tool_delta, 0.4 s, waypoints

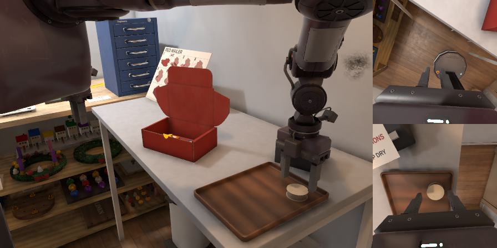R 250 389 600, -1 100 0, 56 1 -83, 66. L -374 320 913, 0 100 0, 81 0 -58, 25. Base. Camera 441, -2 36 93, 100 5 0

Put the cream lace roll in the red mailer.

R501500532500500500500 L501500500 B500500500
